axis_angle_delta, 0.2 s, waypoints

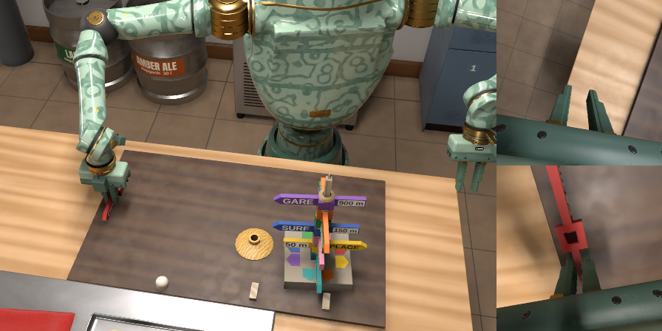R 360 -568 808, 0 -1 -100, 22 98 -1, 9. L 492 280 916, 34 -5 -94, -14 -99 0, 24. Base. Camera 1270 -294 1890, -67 6 -74, 9 100 -1

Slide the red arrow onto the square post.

right position: 0.3 1.3 4.6; rotation: 0.71 -0.15 -0.69 0.7; gripper: 0.0
left position: 0.0 0.0 0.0; rotation: 0.44 -0.66 0.61 0.1
base: 0.0 0.0 0.0
